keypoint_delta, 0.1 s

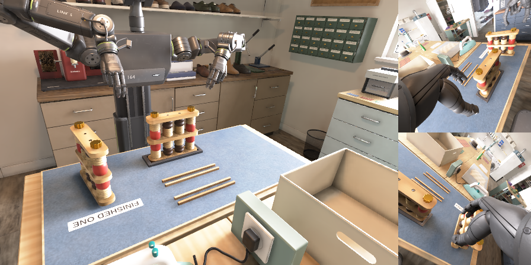R -257 234 754, -3 100 7, 47 7 -88, 50, tips 13 8 105, 20 70 105, 5 71 105, -8 34 55, -18 33 50. L 52 245 945, -34 94 -1, -3 0 100, 61, tips 13 -3 104, 20 -76 105, 6 -76 105, -9 -34 55, -18 -33 49. Base. Camera 526, 2 45 89, 100 -5 0

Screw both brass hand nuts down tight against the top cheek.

R497498500494500502501501496t500500500i500501500m500500500r500500500l500500500 L501501500500499506500500497t500500500i500500500m500500500r500501501l500500500 B500500500
